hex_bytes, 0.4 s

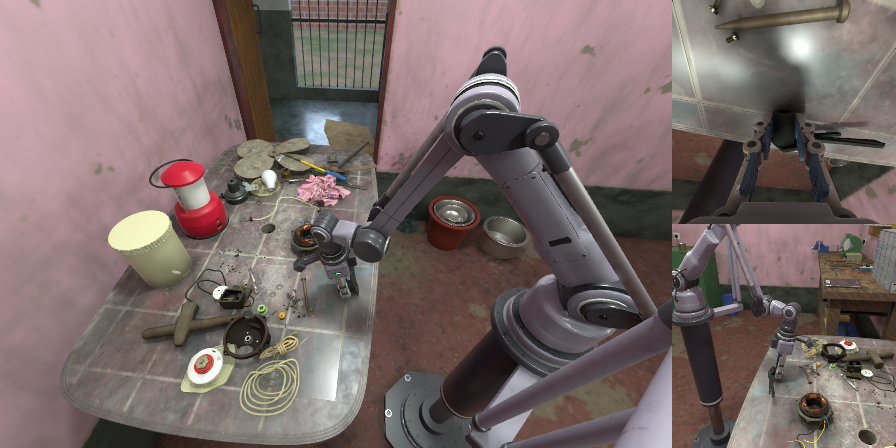R 22 638 398, 19 98 3, -9 -1 100, 26. Camera 1388, 0 71 70, 100 0 0

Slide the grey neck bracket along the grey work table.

808802837800800800D4D
